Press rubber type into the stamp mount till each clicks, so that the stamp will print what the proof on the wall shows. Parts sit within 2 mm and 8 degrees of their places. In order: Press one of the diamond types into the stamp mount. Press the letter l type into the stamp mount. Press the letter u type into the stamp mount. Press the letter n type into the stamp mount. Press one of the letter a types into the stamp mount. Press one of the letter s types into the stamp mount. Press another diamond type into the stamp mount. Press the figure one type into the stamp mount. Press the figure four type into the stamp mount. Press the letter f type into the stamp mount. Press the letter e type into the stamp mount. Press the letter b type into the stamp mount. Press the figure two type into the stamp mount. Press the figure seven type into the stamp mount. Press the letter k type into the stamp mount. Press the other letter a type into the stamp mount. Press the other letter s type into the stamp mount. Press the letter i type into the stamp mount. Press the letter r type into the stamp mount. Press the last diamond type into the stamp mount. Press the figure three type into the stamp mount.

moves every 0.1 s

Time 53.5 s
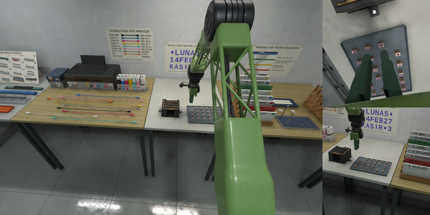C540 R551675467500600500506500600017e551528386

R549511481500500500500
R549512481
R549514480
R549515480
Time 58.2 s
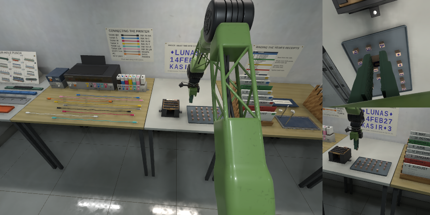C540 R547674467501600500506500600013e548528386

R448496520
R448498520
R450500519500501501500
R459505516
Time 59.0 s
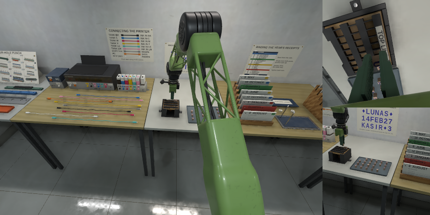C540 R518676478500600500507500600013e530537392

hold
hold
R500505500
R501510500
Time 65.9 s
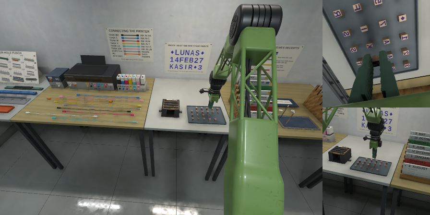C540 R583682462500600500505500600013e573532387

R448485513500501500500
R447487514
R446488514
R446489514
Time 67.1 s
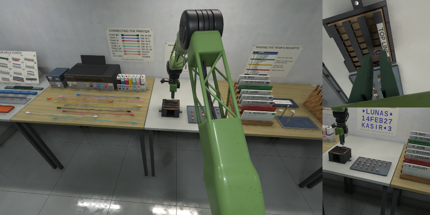C540 R517674478501600500507500600013e531535391

R487509504
R495505502
hold
hold
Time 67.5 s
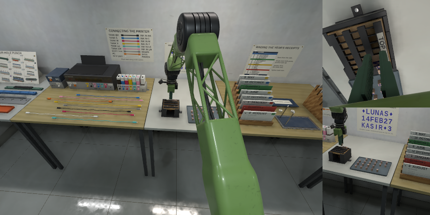C540 R515676479500600500507500600013e529538392

hold
R499505500
R499509500
R500512500
R500511499
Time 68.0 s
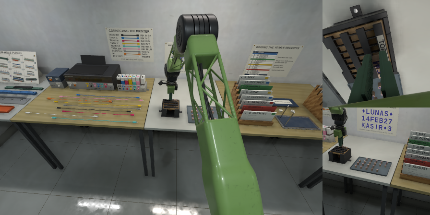C540 R515679479500600500507500600013e528539393

R500511499
R500511500
hold
hold
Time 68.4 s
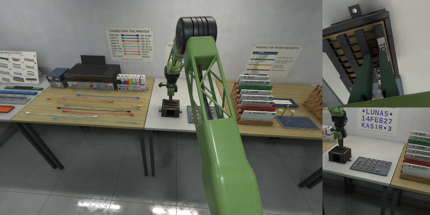C540 R515682479500600500507500600013e528541394

R500502500
R500500500
R500499500
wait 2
R500499500500500500510
R500499500500500500504
hold
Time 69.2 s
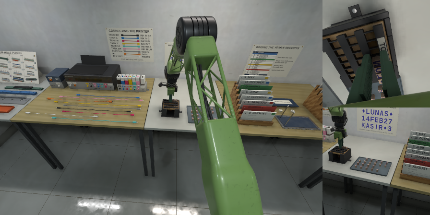C540 R515682479500600500507500600015e528541394

hold
R500496500
R500486500
R510479498
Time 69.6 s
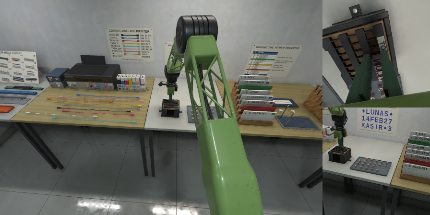C540 R515679479500600500507500600017e528539393

R528477495
R545484493
R553496491
R555507491
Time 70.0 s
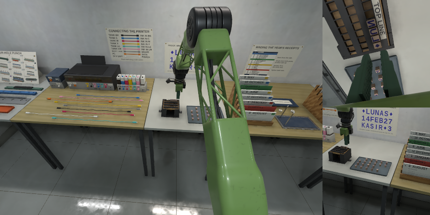C540 R528673477500600500507500600017e538533390

R556512490
R556514490500499500500
R555517490
R554518491
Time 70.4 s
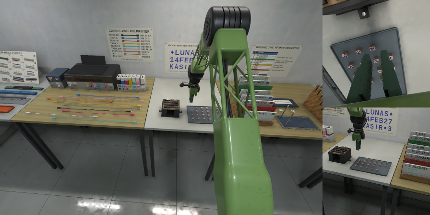C540 R555679472500600500506500600017e553534391

R553519491
R552520491
R550523491
R542522493500499499500
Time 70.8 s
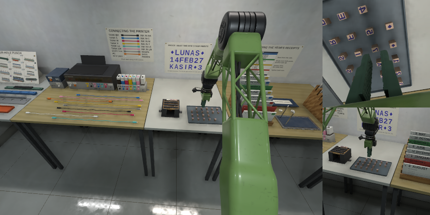C540 R577688469500600500506500600017e568538393

R528518495
R514510497
R506505499
hold
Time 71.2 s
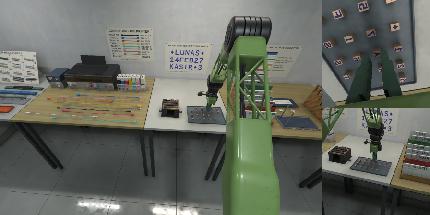C540 R585693467500600500505500600017e573541394

hold
hold
R499508500500500500508
R499517501
R500520501
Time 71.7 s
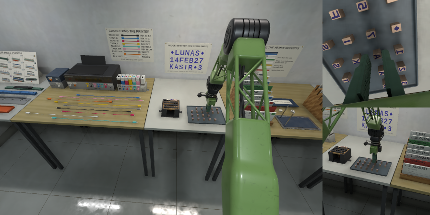C540 R585695467500600500505500600021e573543396

R500514500
R500507499
hold
R500500500
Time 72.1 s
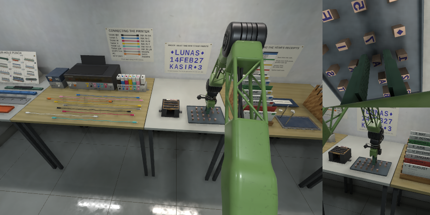C540 R585700467500600500505500600025e573546397

hold
R500500501500500500475
R500500500
hold
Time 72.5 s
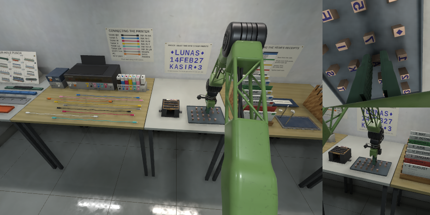C540 R585700467500600500505500600015e573546397

hold
hold
hold
R500499500
R500492500
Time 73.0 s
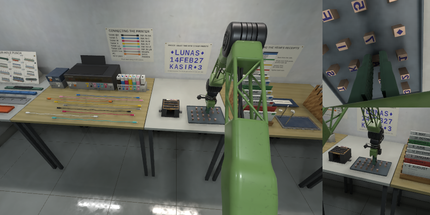C540 R585700467500600500505500600013e573546397

R498482501
R486472502
R473467505
R461468506
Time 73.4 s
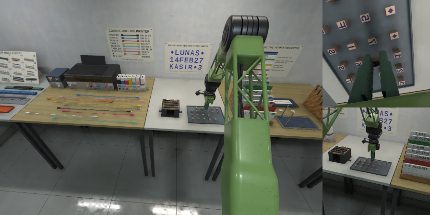C540 R579690468500600500505500600013e569539393

R456473507
R452477508
R451480509
R450482509500501500500
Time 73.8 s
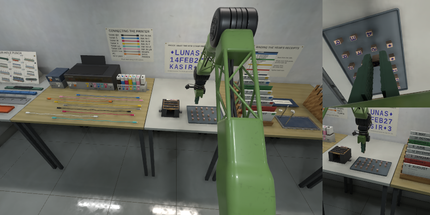C540 R559680471501600500505500600013e556534391

R449483509
R448485508
R448488509
R448490509
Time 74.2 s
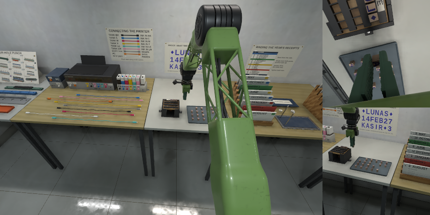C540 R540674474501600500506500600013e542532389

R448493509
R449499509500501501500
R453506508
R468510505
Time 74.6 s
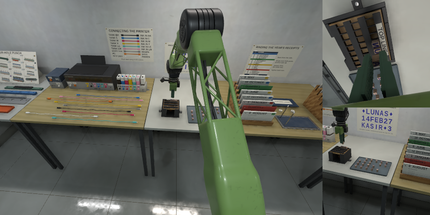C540 R516672478500600500507500600013e529535390

R484512502500500500500
R495509501
hold
hold
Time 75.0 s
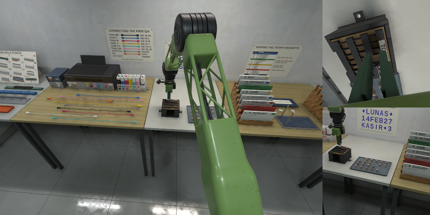C540 R512676479501600500507500600013e526538392

hold
R500505500
R500510500
R500512500
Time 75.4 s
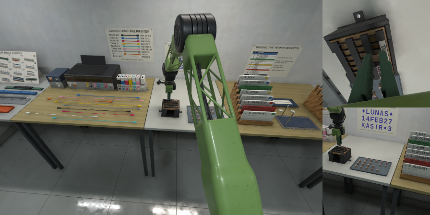C540 R512678479500600500507500600013e526539392

R500511500
R500511500
R500511500
hold
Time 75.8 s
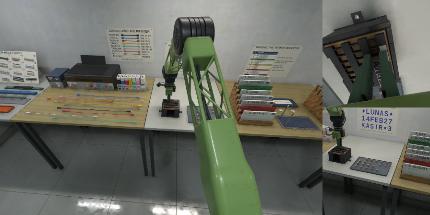C540 R512682479500600500507500600013e526541394

hold
R501501500
R501499500
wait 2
R501499500500500500510
R501499500500500500504
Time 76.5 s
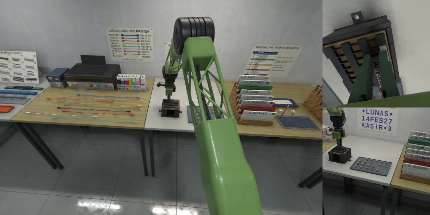C540 R512682479500600500507500600013e526541394

hold
hold
R499495500
R500485500
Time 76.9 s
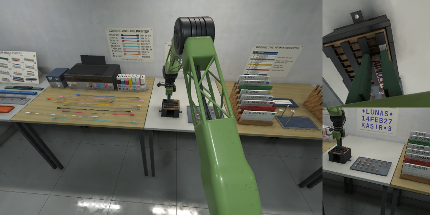C540 R512681479500600500507500600017e526541394

R509478495
R525476487
R539482480
R547493476
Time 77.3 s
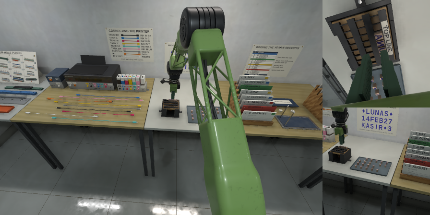C540 R521672474500600500507500600017e532532388

R550504475
R551510474
R550512474500499500500
R550515474
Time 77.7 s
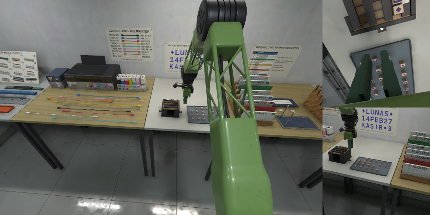C540 R542675463500600500506500600017e545527385

R549518475
R548519475
R546522476
R544525478
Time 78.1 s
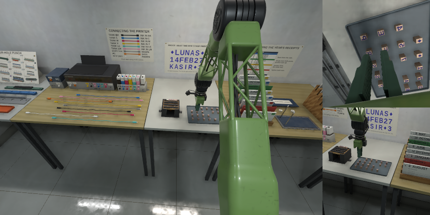C540 R563684453500600500506500600017e559527385

R535525482
R522522488
R510514495500499499500
R504506498
